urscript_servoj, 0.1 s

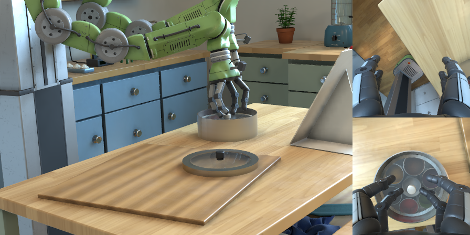R joints -34 19 37 47 129 118 -77, 564 73 74, 22 -10 -97, -34 -94 2, 60, tips 18 -38 139, 18 38 139, -18 26 147, -18 -26 147. L joints 25 -23 79 59 117 152 -135, 432 361 127, -1 0 -100, 69 -73 0, 126, tips 18 74 147, 18 -74 147, -18 -74 147, -18 74 147. Torso joints 783. Base. Camera 1224 -1503 446, -46 86 -22, 89 46 -5
servoj([-0.6011, 0.3266, 0.6465, 0.8287, 2.2447, 2.0574, -1.3507]) # right
rq_move(133) # right
set_thumb([0.018, -0.038, 0.139]) # right
set_index([0.018, 0.038, 0.139]) # right
set_middle([-0.018, 0.026, 0.147]) # right
set_ring([-0.018, -0.026, 0.147]) # right
servoj([0.4329, -0.4050, 1.3701, 1.0258, 2.0358, 2.6470, -2.3500]) # left
rq_move(0) # left
set_thumb([0.018, 0.074, 0.147]) # left
set_index([0.018, -0.074, 0.147]) # left
set_middle([-0.018, -0.074, 0.147]) # left
set_ring([-0.018, 0.074, 0.147]) # left
set_torso([0.783])
set_base([0.000, 0.000, 0.0000])

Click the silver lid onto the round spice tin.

servoj([-0.5993, 0.3235, 0.6586, 0.8308, 2.2407, 2.0711, -1.3611]) # right
set_middle([-0.018, 0.026, 0.146]) # right
set_base([0.000, 0.000, 0.0001])
